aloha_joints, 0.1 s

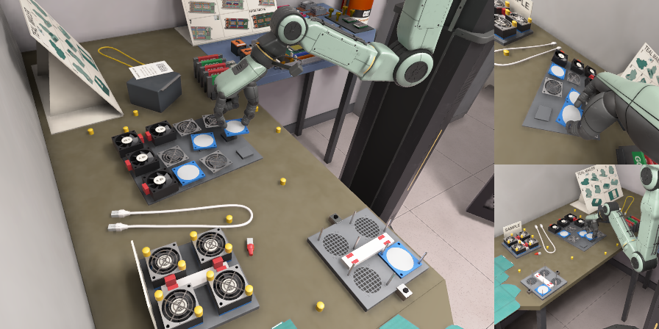R joints 29 -11 124 5 -76 -8, 455 -168 71, 0 0 -100, 93 -36 0, 22, tips 20 28 148, 20 84 150, 8 54 76, -13 51 68. Torso joints 745. Base. Camera 889 398 594, -48 -55 -69, -79 61 5
[0.512, -0.190, 2.160, 0.094, -1.328, -0.137, 0.19, 0.020, 0.028, 0.148, 0.020, 0.084, 0.150, 0.008, 0.054, 0.076, -0.013, 0.051, 0.068, 0.745, 0.000, 0.000, 0.000]

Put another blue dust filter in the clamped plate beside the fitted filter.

[0.375, -0.216, 2.223, 0.030, -1.365, -0.028, 0.06, 0.021, 0.040, 0.146, 0.021, 0.072, 0.147, 0.008, 0.054, 0.076, -0.014, 0.052, 0.067, 0.745, 0.000, 0.000, 0.000]
